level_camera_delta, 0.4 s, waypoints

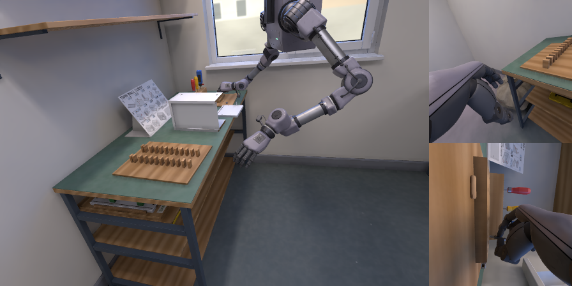R -10 559 1953, -43 47 77, -89 -34 -29, 0, tips 16 37 108, 21 52 109, 5 45 64, -12 42 58, -28 39 52. L 61 540 851, -43 90 11, 67 24 70, 65, tips 15 -6 124, 24 -87 125, 5 -87 125, -14 -86 122, -36 -87 109. Base. Camera 1417, -5 47 88, 99 11 0

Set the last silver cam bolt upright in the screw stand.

R501504499500500500501t501503499i500495497m500500500r500500500l500500500 L500500500500500500499t500500500i500500500m500500500r500500500l499500499 B500500500
